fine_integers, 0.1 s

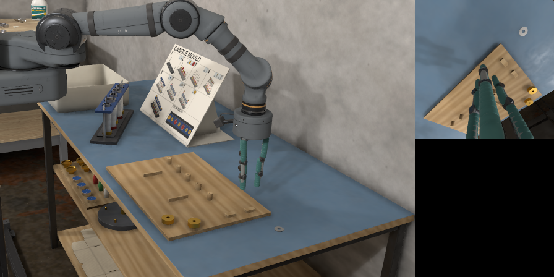R 551 -370 66, 0 0 -100, -3 -100 0, 36. Base. Camera -215 -1425 693, 48 80 -37, 87 -50 5
55093,-36968,6585,31372,-530,8,3599,0,0,0

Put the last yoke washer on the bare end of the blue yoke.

55053,-36923,6604,31348,-536,29,3600,0,-8,0
